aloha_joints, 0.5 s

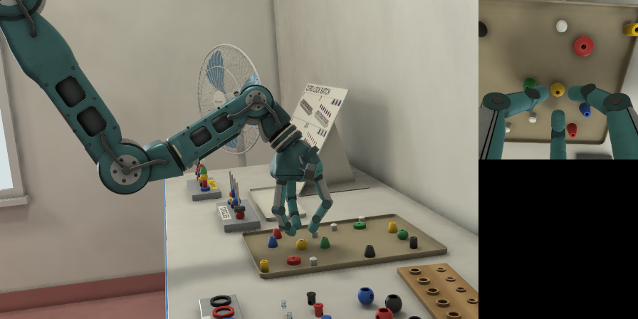R joints -1 19 97 -22 -82 -148, 532 -33 833, 0 0 -100, -83 56 0, 29, tips 0 -23 152, 20 11 152, -20 11 152. Torso joints 661. Base. Camera 182 -1030 1163, 23 96 -18, 96 -25 -9
[-0.019, 0.328, 1.685, -0.387, -1.426, -2.591, 0.20, 0.000, -0.023, 0.152, 0.020, 0.011, 0.152, -0.020, 0.011, 0.152, 0.661, 0.000, 0.000, 0.000]

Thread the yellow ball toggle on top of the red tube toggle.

[-0.023, 0.306, 1.604, -0.398, -1.332, -2.549, 0.20, 0.000, -0.022, 0.152, 0.019, 0.011, 0.152, -0.020, 0.011, 0.152, 0.661, 0.000, 0.000, 0.000]
